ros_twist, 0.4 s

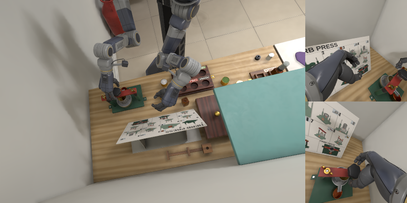R 557 69 215, 1 0 -100, 93 36 0, 60, tips 15 9 124, 24 84 125, 6 84 125, -9 40 66, -21 39 59. L 492 299 251, 35 -61 -71, -87 -50 0, 27, tips 16 -26 124, 24 -68 126, 7 -68 125, -10 -40 66, -21 -39 59. Base. Camera 638 527 999, -17 -30 -94, -57 81 -16

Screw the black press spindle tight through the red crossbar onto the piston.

right_twist: {linear: {x: -0.011, y: -0.011, z: 0.096}, angular: {x: 0.00, y: 0.00, z: 0.00}}
right_gripper: {position: 0.061}
right_thumb: {thumb_x: 0.000, thumb_y: 0.000, thumb_z: 0.000}
right_index: {index_x: 0.000, index_y: 0.000, index_z: 0.000}
right_middle: {middle_x: 0.000, middle_y: 0.000, middle_z: 0.000}
right_ring: {ring_x: 0.000, ring_y: 0.000, ring_z: 0.000}
right_little: {little_x: 0.000, little_y: 0.000, little_z: 0.000}
left_twist: {linear: {x: 0.000, y: 0.000, z: 0.000}, angular: {x: 0.00, y: 0.00, z: 0.00}}
left_gripper: {position: 0.027}
left_thumb: {thumb_x: 0.000, thumb_y: 0.000, thumb_z: 0.000}
left_index: {index_x: 0.000, index_y: 0.000, index_z: 0.000}
left_middle: {middle_x: 0.000, middle_y: 0.000, middle_z: 0.000}
left_ring: {ring_x: 0.000, ring_y: 0.000, ring_z: 0.000}
left_little: {little_x: 0.000, little_y: 0.000, little_z: 0.000}
cmd_vel: {linear: {x: 0.000, y: 0.000}, angular: {z: 0.000}}
